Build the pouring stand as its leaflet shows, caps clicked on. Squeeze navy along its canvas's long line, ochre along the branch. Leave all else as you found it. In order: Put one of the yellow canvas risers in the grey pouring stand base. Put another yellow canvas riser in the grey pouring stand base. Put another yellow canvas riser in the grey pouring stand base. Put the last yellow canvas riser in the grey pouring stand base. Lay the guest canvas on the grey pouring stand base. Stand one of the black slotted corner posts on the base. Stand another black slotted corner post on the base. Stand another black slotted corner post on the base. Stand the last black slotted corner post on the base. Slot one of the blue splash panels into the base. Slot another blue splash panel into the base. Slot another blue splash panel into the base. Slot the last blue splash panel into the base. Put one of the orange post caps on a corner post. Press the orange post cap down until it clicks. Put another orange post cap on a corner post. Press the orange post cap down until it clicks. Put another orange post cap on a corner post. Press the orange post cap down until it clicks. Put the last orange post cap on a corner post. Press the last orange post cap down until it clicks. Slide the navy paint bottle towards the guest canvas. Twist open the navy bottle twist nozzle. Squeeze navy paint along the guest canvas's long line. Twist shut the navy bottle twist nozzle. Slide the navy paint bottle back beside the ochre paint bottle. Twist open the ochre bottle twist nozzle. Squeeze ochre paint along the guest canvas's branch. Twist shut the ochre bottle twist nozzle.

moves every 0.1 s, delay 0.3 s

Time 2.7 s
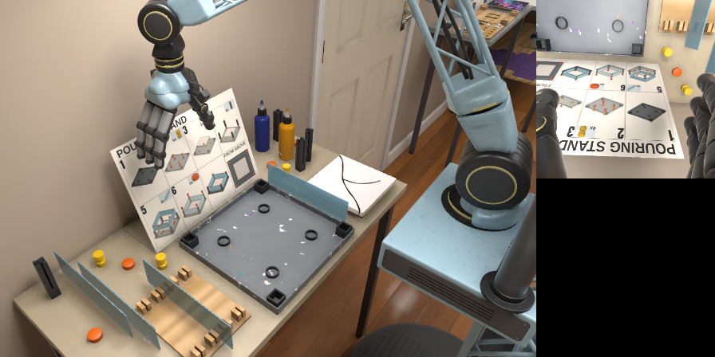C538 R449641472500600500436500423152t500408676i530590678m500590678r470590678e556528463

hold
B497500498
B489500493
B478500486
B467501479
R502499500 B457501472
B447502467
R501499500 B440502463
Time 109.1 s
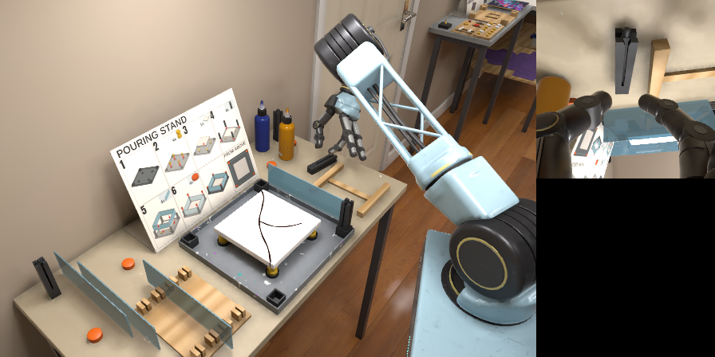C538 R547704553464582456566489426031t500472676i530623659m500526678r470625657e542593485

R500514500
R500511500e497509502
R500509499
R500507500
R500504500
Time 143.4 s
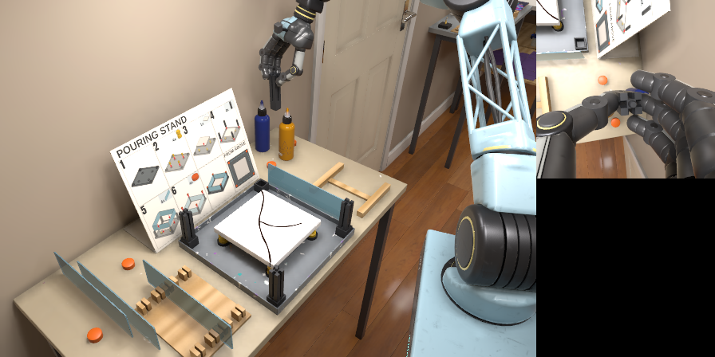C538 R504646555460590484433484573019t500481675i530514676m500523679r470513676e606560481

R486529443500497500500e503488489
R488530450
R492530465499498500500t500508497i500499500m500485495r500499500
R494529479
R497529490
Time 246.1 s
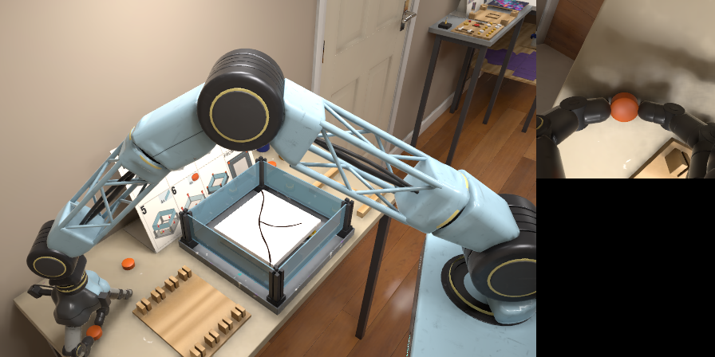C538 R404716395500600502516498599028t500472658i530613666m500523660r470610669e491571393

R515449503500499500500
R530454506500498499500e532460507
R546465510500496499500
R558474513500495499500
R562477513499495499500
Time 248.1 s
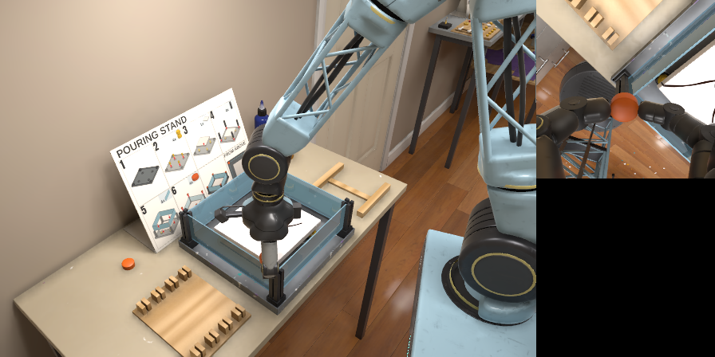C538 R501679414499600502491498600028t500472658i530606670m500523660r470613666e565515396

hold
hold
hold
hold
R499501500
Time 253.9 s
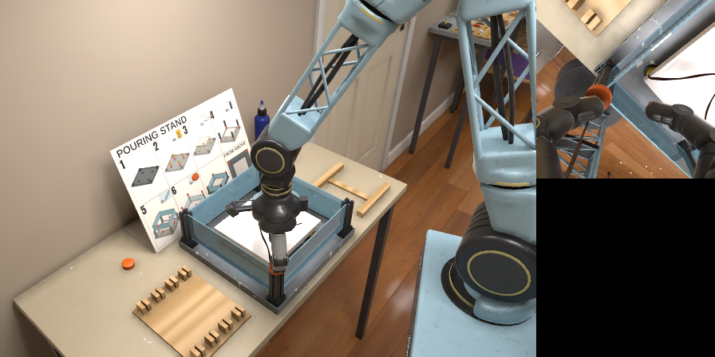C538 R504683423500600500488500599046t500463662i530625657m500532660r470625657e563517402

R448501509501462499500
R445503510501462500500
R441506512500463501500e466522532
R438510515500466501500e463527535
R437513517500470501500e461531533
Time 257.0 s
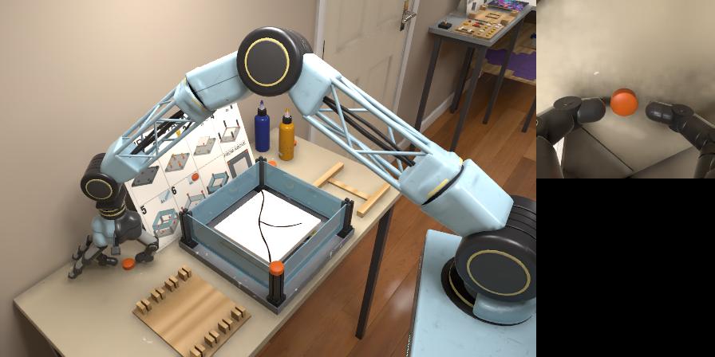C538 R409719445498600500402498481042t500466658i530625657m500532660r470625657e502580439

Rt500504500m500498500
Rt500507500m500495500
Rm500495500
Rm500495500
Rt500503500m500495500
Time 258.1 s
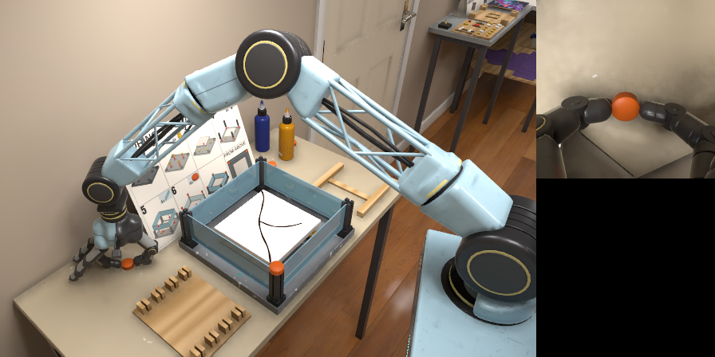C538 R409719445498600500402498481029t500472658i530625657m500525661r470625657e502580439

Ri500492506m500497499r500492506
Ri500492506r500495504
Ri500492505
R501497500i500493505r500497502
R501492500i500493504m500496499r500499501
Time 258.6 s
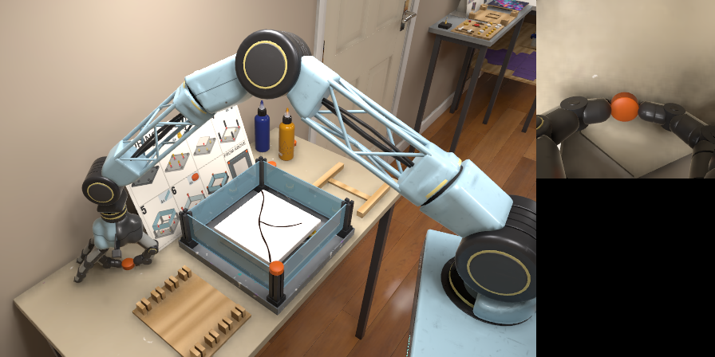C538 R409720445498600500402498481028t500473658i530615664m500523660r470616664e502580439

R501487500
R500483500t500503499i500497502r500499501
R500471500r500500499
R502457501500498499500
R510445504500488499500
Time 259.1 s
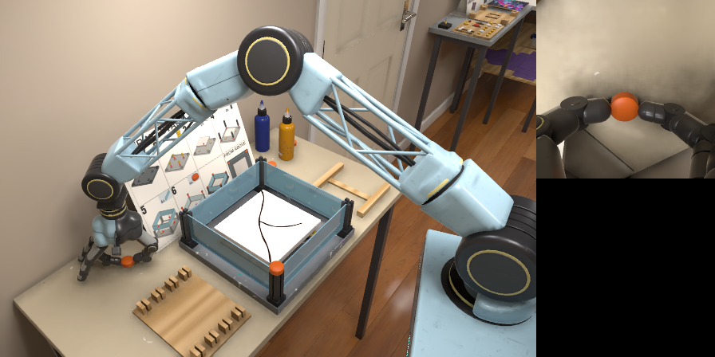C538 R410716445498600500402498481027t500473658i530606670m500523660r470614666e504577439

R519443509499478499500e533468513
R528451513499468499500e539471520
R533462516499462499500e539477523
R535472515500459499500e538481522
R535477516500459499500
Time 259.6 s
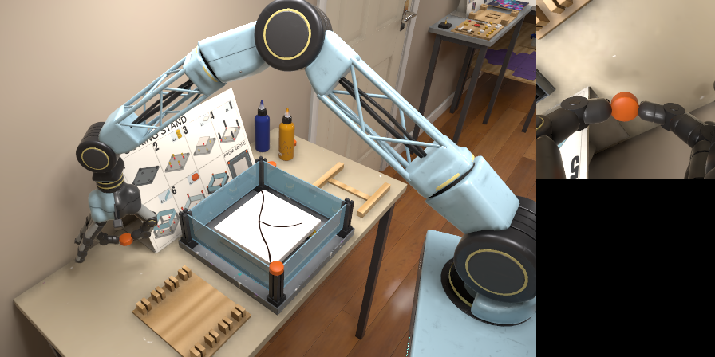C538 R413695446498600500406498466027t500473658i530606671m500523660r470608670e513565440

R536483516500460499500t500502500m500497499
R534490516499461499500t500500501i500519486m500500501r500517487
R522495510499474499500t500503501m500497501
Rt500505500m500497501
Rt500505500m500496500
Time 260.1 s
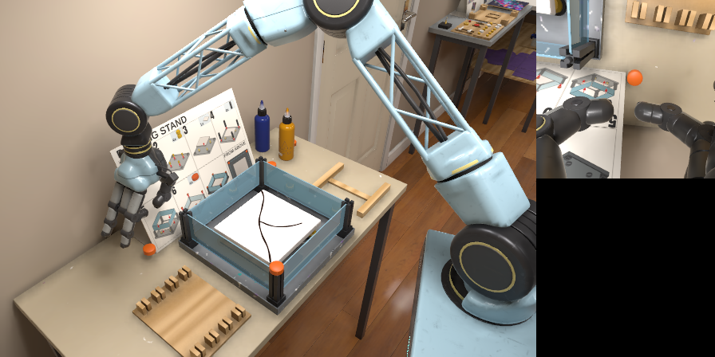C538 R432679455499600499455499410020t500475657i530606671m500519659r470608670e535554453

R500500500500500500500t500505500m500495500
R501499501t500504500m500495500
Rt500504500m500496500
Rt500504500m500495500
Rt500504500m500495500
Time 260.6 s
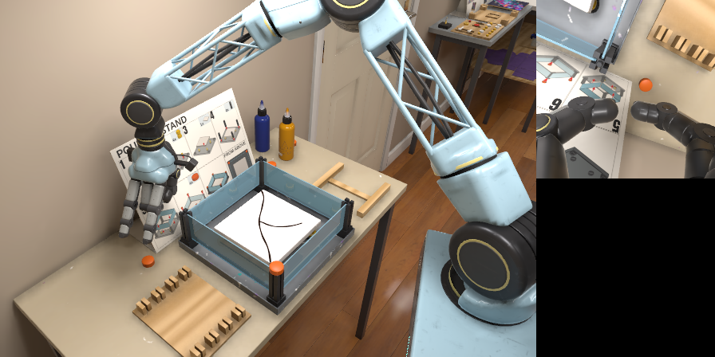C538 R436678457499600499471499404010t500481658i530624657m500514660r470623659e538553454

R500500500500501500500t500500499m500504501r500503497
R495500497500509500500t500495499m500509500
R489500492500520500500t500491500m500512500
R483503488500530500500t500489501m500512500
R480508485500536500500t500488501m500512500
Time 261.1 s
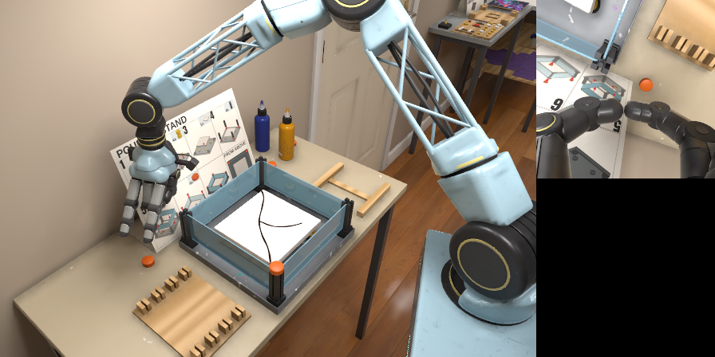C538 R436678457499600499470498405001t500485658i530624657m500509660r470623659e538553454

R478522485500539500500t500488502m500511500
R479538485500539500500
R482545488501533500500t500495501
R488542492501524500500t500498499e475520493
R494536495500513501500
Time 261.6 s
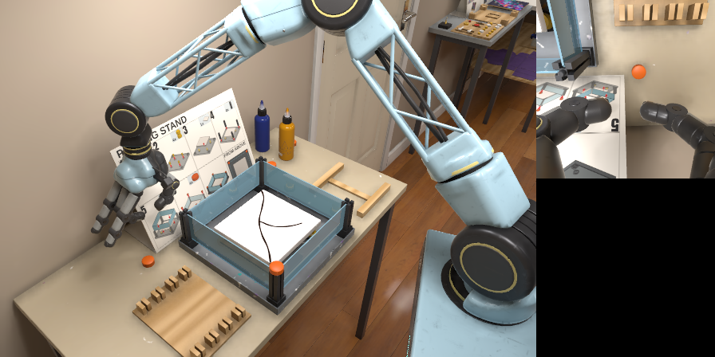C538 R427684450499600499422498438037t500469659i530624657m500529660r470623659e524556444

R498532499500506501500
R499527500
R499522499
R500514500
hold
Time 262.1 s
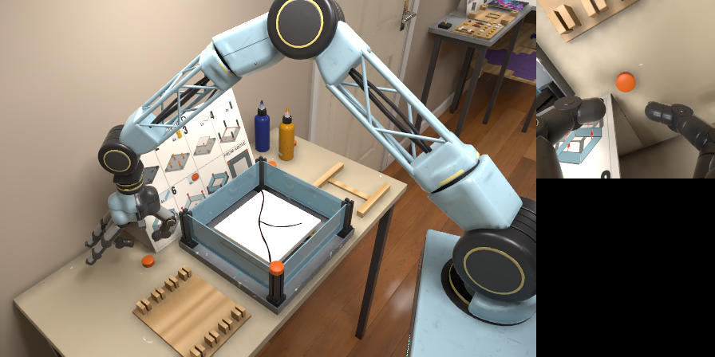C538 R422703447499600499406499465042t500466658i530624657m500531660r470623659e515564443

hold
hold
R500508500
R500517500
R500522499
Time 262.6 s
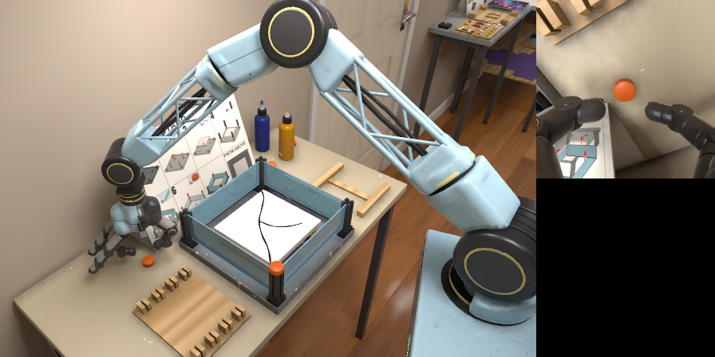C538 R422709447499600500406499465042t500466658i530624657m500531660r470623659e513567443

R500520499
R501516500
R501512501
R500506501
hold
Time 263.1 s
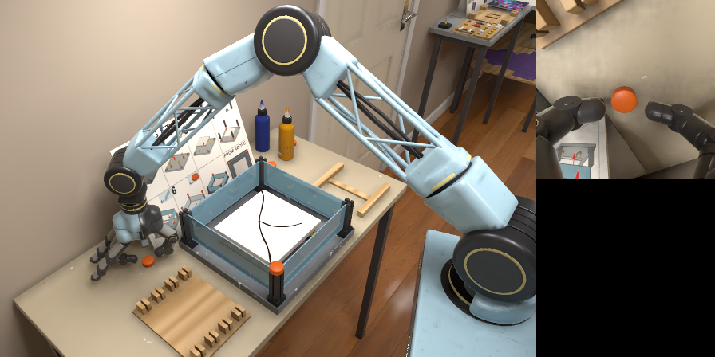C538 R422717447499600499406499465042t500466658i530624657m500531660r470623659e510573444

hold
Rt500503500m500498500r500502498
Rt500507500m500495500
Rt500506500
Rm500495500
Rt500503500m500495500
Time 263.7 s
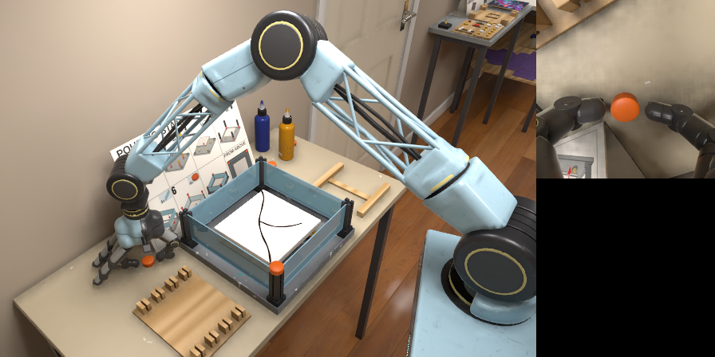C538 R422720447499600500406499465041t500467658i530624657m500531660r470622659e509573444

Rm500495500
Rt500498500m500499500
Rt500500498i500497502m500497498r500501499
Ri500493505r500498502
Rt500503499i500493506m500496499r500496503
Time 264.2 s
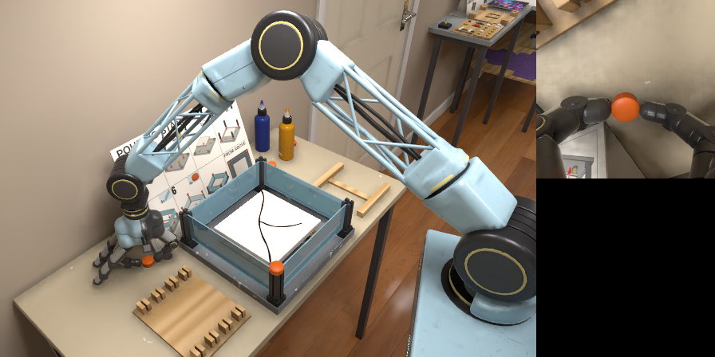C538 R422719447499600500406499465029t500473658i530624657m500524660r470622660e509573444

Ri500493505r500495504
Ri500493505
Ri500492506m500496499r500495504
Rt500503499i500493505
R500496500i500492505r500497502
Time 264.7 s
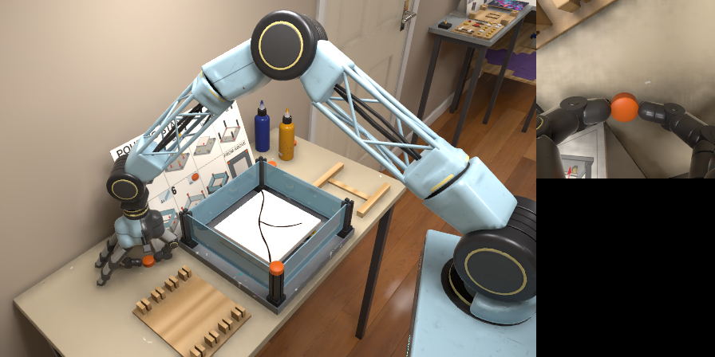C538 R422719447499600500406498465028t500472658i530615664m500523660r470617664e509573444

R501492500
R501487500i500494504
R500482500r500498501
R499469500r500497502
R500455500m500495498r500496502
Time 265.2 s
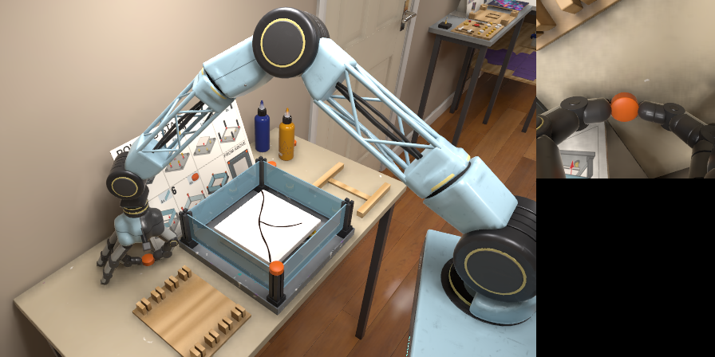C538 R422716447498600500406498465027t500473658i530607670m500523660r470613667e510571443

R500442500500499500500e522471496
R503439500500496500500r500497502e524471498
R510451506500486499500r500497502
R518467510500474499500
R524485514499466499500
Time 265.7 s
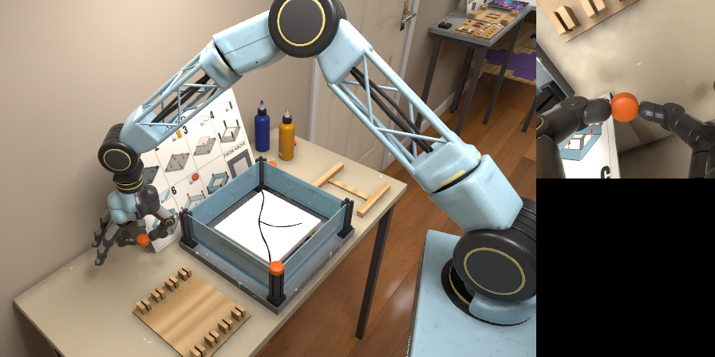C538 R422693447498600500407498463027t500473658i530606671m500523660r470608669e519559441

R527493516499462499500
R529497517499460499500
R528495517500459500500
R528492517500460500500e530499524
R528491516500461499500
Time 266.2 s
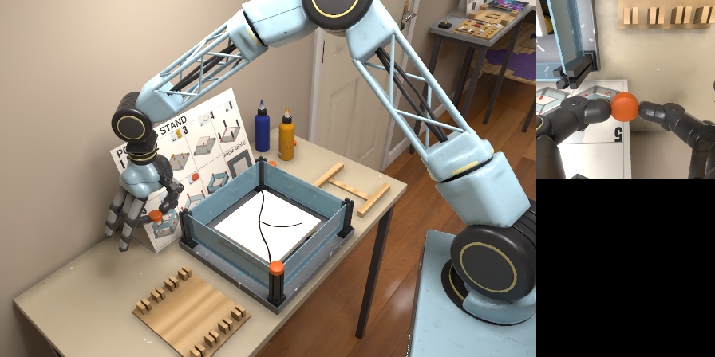C538 R434684454499600499443499418027t500473658i530606671m500523660r470606671e533554450

R525495515500465499500
R519501512500472499500
R511509507500483499500
R504514502
R500511499
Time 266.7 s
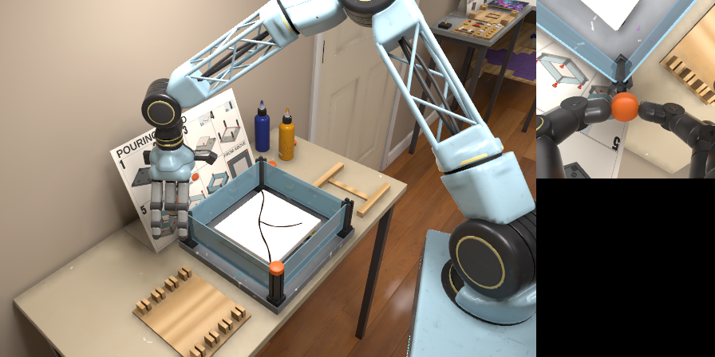C538 R447681461500600499505499400027t500473658i530606671m500523660r470606671e546553460

R500504499
hold
hold
hold
R499501500499500500500
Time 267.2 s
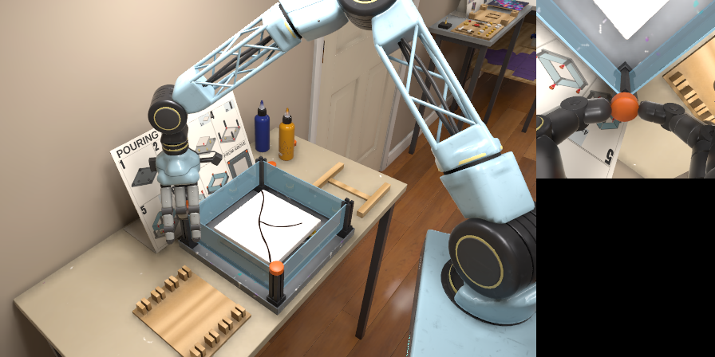C538 R448685462501600499510499401027t500473658i530606671m500523660r470606671e546555462

R498503499499500501500
R498505499
R499505499
R499505500
R500506500
R500506500
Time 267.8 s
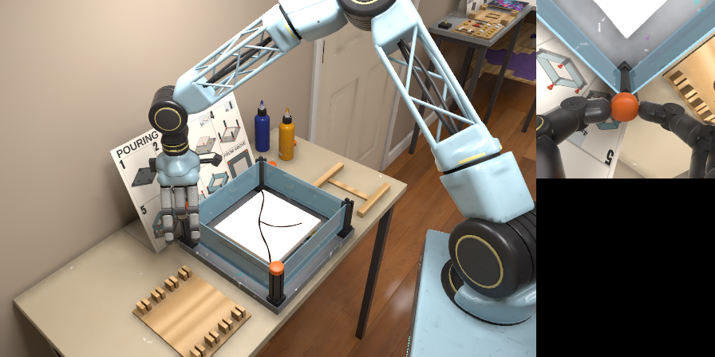C538 R447686462500600498510498401027t500473658i530606671m500523660r470606671e545556462

R500505500
R500500500t500502500m500495498
hold
hold
hold
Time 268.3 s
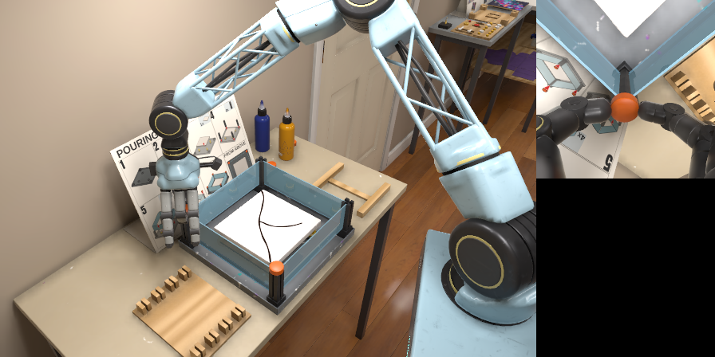C538 R447688461500600498510498401027t500473657i530606671m500523660r470606671e544557463

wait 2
Rm500496498
Rt500501500m500498499
Rt500499500m500499500
Rm500501500
Rt500499500
Rt500499500m500501500
Rt500498500m500502500
Rt500494501i500502499m500506500r500502499
Rt500494500i500510493m500507500r500510493
Rt500496500i500514490r500514490
Rt500499500i500514490r500514490
Ri500510493r500510493
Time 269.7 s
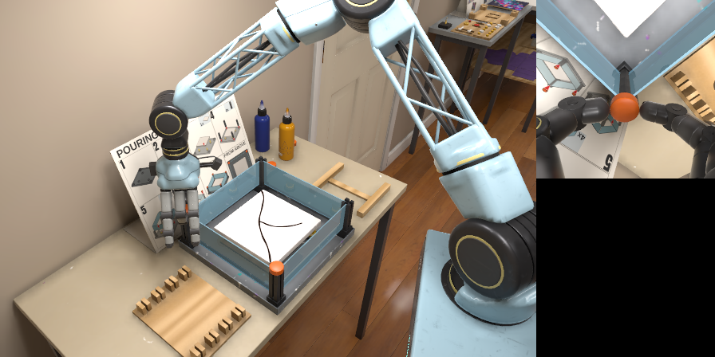C538 R447688461500600498510498401036t500468658i530607670m500528660r470607670e544557463

Ri500505496r500505496
Ri500502498r500502498
hold
R501493498r500502498
R501483494i500503497r500503497
R502483486
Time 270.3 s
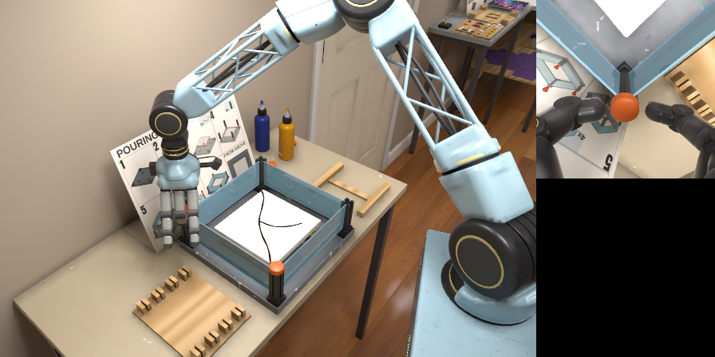C538 R447688461500600498510498401042t500466658i530622659m500532660r470622659e544557463

R503493477
R502503479
R501505489
R501506498
R500506500
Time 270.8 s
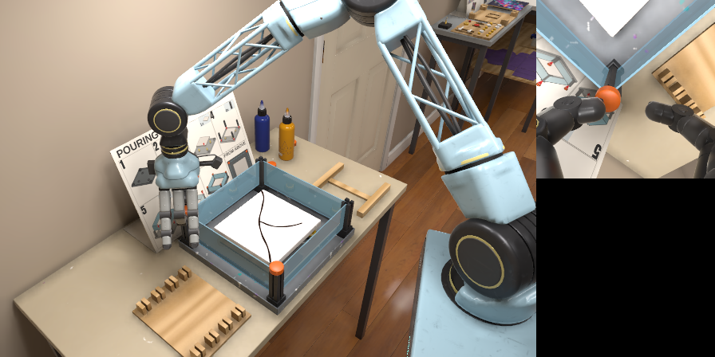C538 R448684454500600498510498401042t500466658i530622659m500532660r470622659e545552459

R500507500
R500508500t500499501
R500509499
R500510499
R501510499t500497504
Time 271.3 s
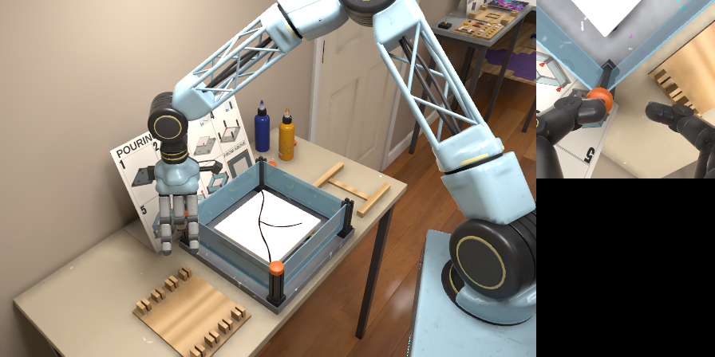C538 R448685454499600499510499401041t500468656i530622659m500532660r470622659e545552459

hold
Rt500497505
Rt500496506
hold
R500504499t500496507
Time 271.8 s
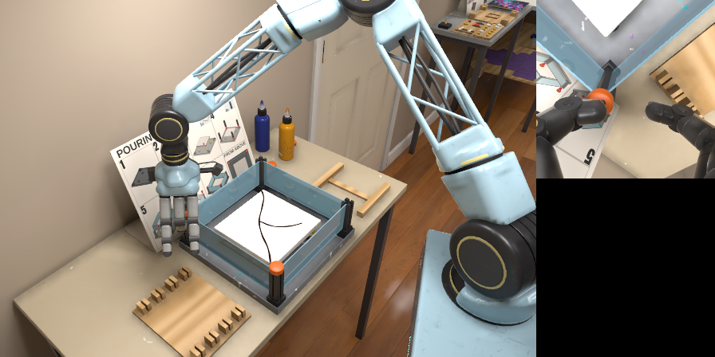C538 R448686454499600500510500401041t500468655i530622659m500532660r470622659e544552458

R500496500498500499500t500495507
R500485500499500500500
R501473501
R501457501500500500500t500500499e517483493
R501444501t500503496e520480489
R507441507500506500500e524475485
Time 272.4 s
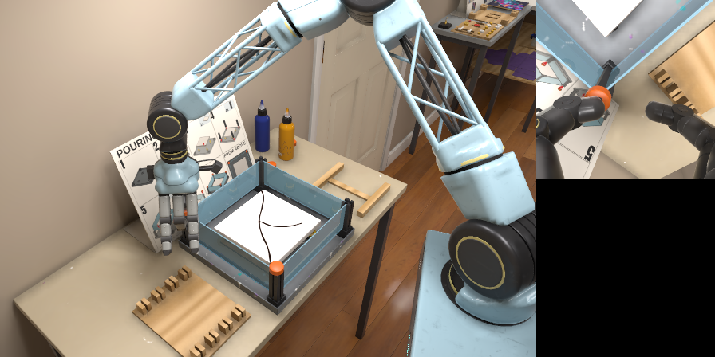C538 R448683454499600500510500401044t500464661i530622659m500532660r470622659e545551457

R517444515500514500500e529472482
R530454528500523500500e534471481
R541466538501532500500e536473480
R548475544501537500500
R550478545501539500500
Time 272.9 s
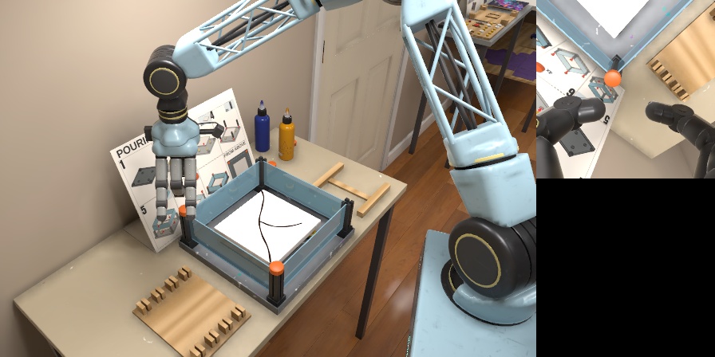C538 R453655458498600501498501400042t500466658i530622659m500532660r470622659e560536448

R548481548501539500500
R544482551501539500500
R540485555501539500500
R536487558501538500500
R531491561501538500500e505505510
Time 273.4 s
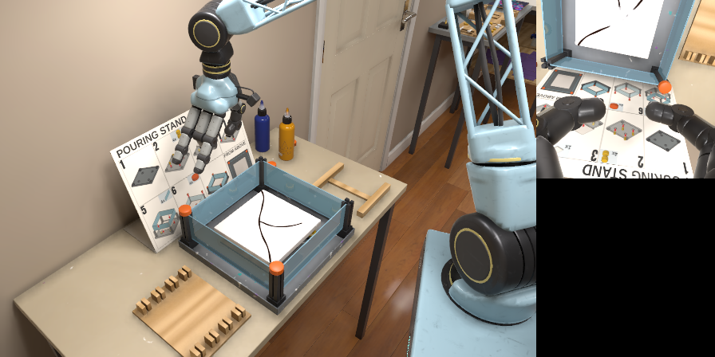C538 R476643481499600504437502423042t500466658i530622659m500532660r470622659e576526438

R527494564501537500500e501510518
R523497567502536500500e496514523
R519499568502536500500
R516500567502535500500
R515501567502534500500
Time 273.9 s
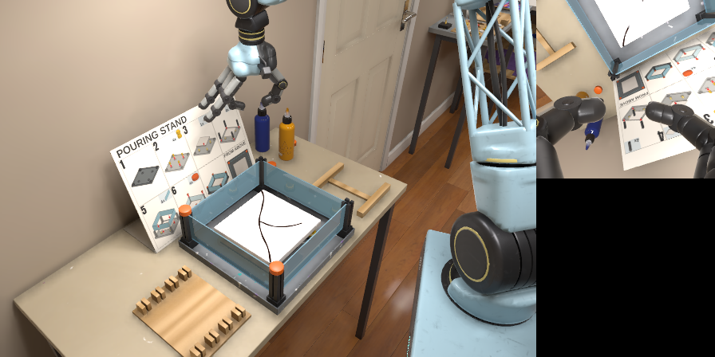C538 R493638512501600505402502480042t500466658i530622659m500532660r470622659e578528444

R513506559502530501500
R510514546502523501500
R506521529502515500500
R503526516501508500500
R501529507501503500500
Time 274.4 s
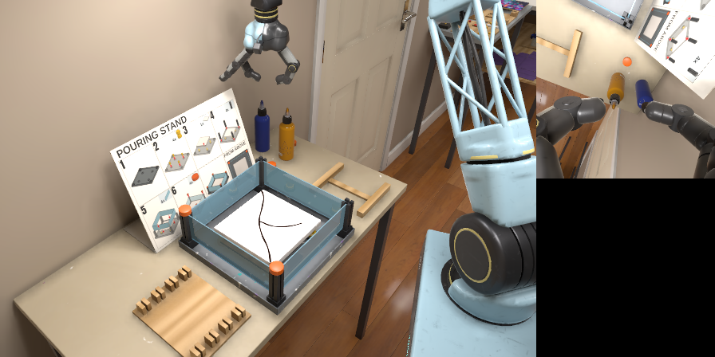C538 R501639544503600505408501539042t500466658i530622659m500532660r470622659e572540458

R500531503501501500500e499508509
R499531500e499508509
R499532499
R500531499
R500531500
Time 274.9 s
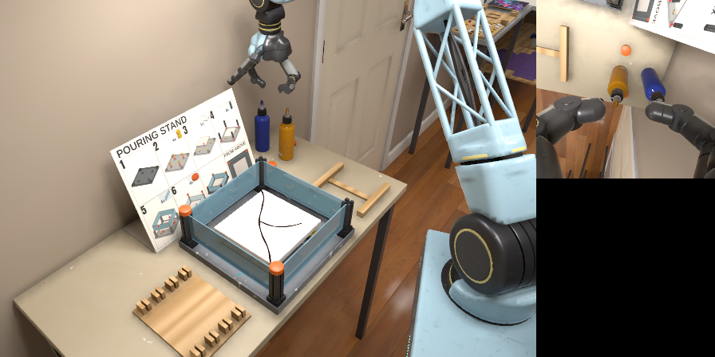C538 R503653551504600506413501549042t500466658i530622659m500532660r470622659e570545464

R500531500
R500530500
R500530499
R500530499
R500531500
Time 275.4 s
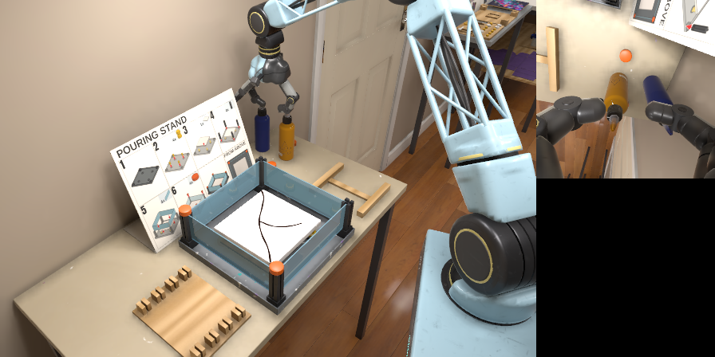C538 R503667551504600506413501549042t500466658i530622659m500532660r470622659e568549467

R500531500e497513510
R500531500e497513510
R500530500e497513510
R500530500
R500531499
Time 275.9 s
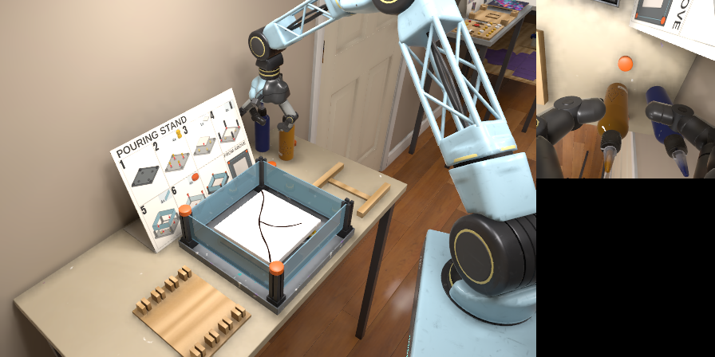C538 R502685551504600506413500549042t500466658i530622659m500532660r470622659e565557473

R501531499
R500530500
R500527500
R500523500
R500515499
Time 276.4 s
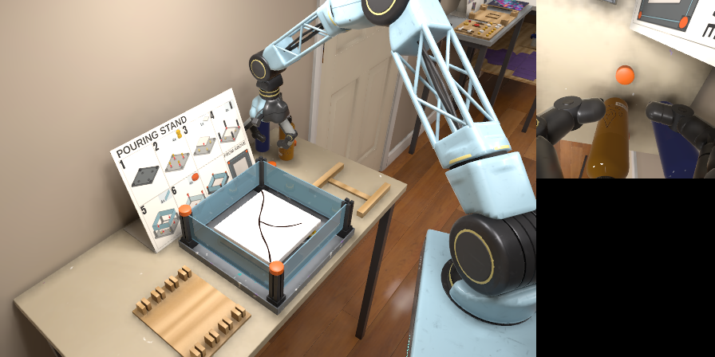C538 R503700551504600506413500549042t500466658i530622659m500532660r470622659e562564478

hold
hold
hold
hold
R499509500
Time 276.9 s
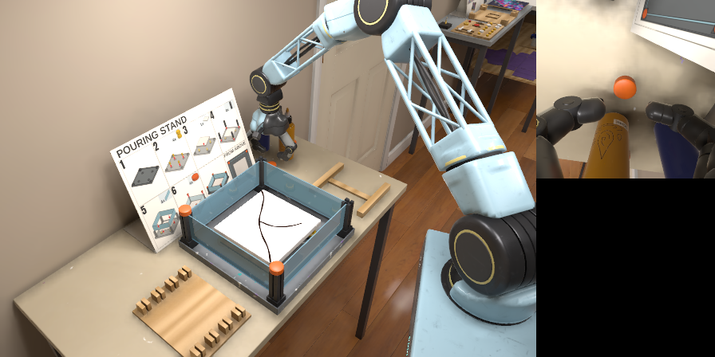C538 R503709551504600506413500549042t500466658i530622659m500532660r470622659e561567480

R499517500
R499523500
R500522500
R501517500
R501512500
